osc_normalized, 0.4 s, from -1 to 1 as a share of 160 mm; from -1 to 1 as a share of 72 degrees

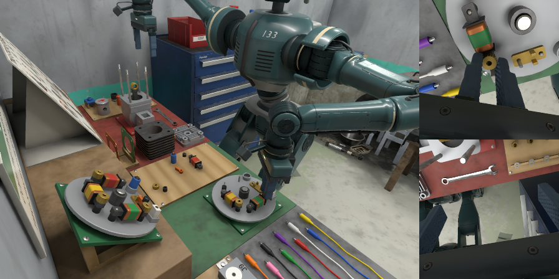R 356 -322 259, 0 0 -100, 0 -100 0, 110. L 365 333 59, 0 0 -100, -55 -83 0, 17. Base. Camera 805 614 525, -54 -64 -54, -78 62 5

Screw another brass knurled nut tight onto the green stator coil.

[0.000, 0.000, 0.000, 0.000, 0.000, 0.000, -1.00, -0.002, 0.005, 0.000, -0.002, 0.002, 0.061, 0.42, 0.000, 0.000, 0.000]
